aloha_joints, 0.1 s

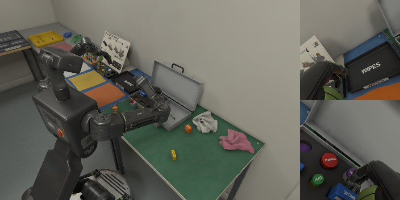R joints 77 23 -80 87 -138 85 -105, 591 -86 67, -1 -2 -100, 98 -22 0, 17, tips 15 30 124, 24 62 126, 6 63 125, -10 43 56, -22 42 51. L joints 73 56 -42 106 64 -97 36, 514 301 246, 0 0 -100, -100 0 0, 96, tips 15 12 123, 21 -106 124, 4 -106 125, -13 -107 122, -28 -104 102. Torso joints 356. Base. Camera -298 -767 937, 61 49 -62, 61 -79 -2
[1.282, 0.971, -0.733, 1.846, 1.113, -1.691, 0.634, 1.00, 0.015, 0.012, 0.123, 0.021, -0.106, 0.124, 0.004, -0.106, 0.125, -0.013, -0.107, 0.122, -0.028, -0.104, 0.102, 1.343, 0.405, -1.403, 1.523, -2.412, 1.484, -1.827, 0.18, 0.015, 0.030, 0.124, 0.024, 0.062, 0.126, 0.006, 0.063, 0.125, -0.010, 0.043, 0.056, -0.022, 0.042, 0.051, 0.356, 0.000, 0.000, 0.000]

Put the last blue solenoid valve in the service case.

[1.282, 0.971, -0.733, 1.846, 1.114, -1.691, 0.633, 1.00, 0.015, 0.012, 0.123, 0.021, -0.106, 0.124, 0.004, -0.106, 0.125, -0.013, -0.107, 0.122, -0.028, -0.104, 0.102, 1.332, 0.401, -1.410, 1.516, -2.425, 1.469, -1.819, 0.03, 0.016, 0.044, 0.121, 0.022, 0.055, 0.124, 0.006, 0.057, 0.123, -0.010, 0.043, 0.055, -0.021, 0.041, 0.051, 0.356, 0.000, 0.000, 0.000]
